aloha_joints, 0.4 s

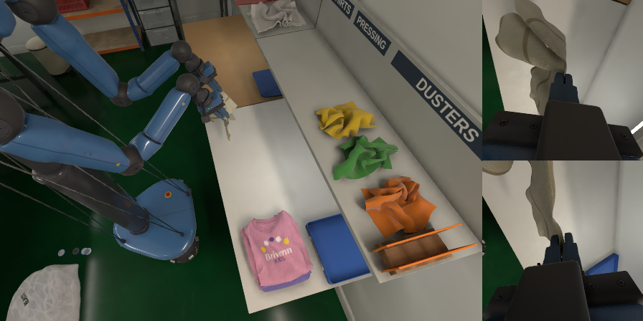R joints -34 16 101 -14 -91 -59, 552 40 277, 50 4 -87, 87 -1 50, 9. L joints -3 7 117 2 -94 94, 554 182 293, 50 -6 -86, 87 2 50, 2. Torso joints 831. Base. Camera 480 -613 1002, 10 50 -86, 97 -24 -3
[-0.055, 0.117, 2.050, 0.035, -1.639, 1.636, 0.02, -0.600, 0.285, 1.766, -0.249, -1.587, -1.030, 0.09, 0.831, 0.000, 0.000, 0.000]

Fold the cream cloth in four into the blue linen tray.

[-0.053, 0.118, 2.048, 0.037, -1.638, 1.635, 0.00, -0.600, 0.287, 1.763, -0.249, -1.586, -1.029, 0.06, 0.831, 0.000, 0.000, 0.000]
